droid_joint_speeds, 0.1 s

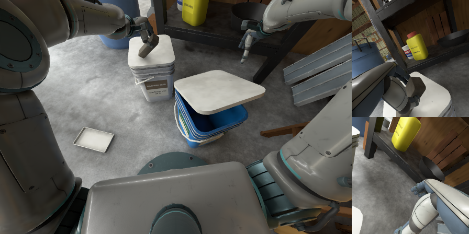R joints 158 12 -17 92 1 -31 11, 606 -394 448, 0 1 -100, 94 -33 0, 93, tips 15 -10 122, 21 103 119, 4 105 123, -13 105 119, -28 101 98. L joints 147 -6 6 82 75 -22 -54, 706 29 481, 25 -34 -91, -92 21 -33, 34, tips 15 -23 122, 21 -72 123, 5 -72 124, -12 -67 119, -28 -66 108. Torso joints 161. Camera 114 -9 798, 47 -6 -88, -13 -99 0

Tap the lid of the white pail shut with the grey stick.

[-0.02, 0.00, 0.00, -0.02, 0.00, -0.01, 0.00, 0.00, 0.000, 0.000, 0.000, 0.000, 0.000, 0.000, 0.000, 0.000, 0.000, 0.000, 0.000, 0.000, 0.000, 0.000, 0.000, -0.07, 0.11, 0.11, 0.06, 0.07, 0.16, -0.29, 0.80, 0.000, 0.000, 0.000, 0.000, 0.000, 0.000, 0.000, 0.000, 0.000, 0.000, 0.000, 0.000, 0.000, 0.000, 0.000, -0.001]
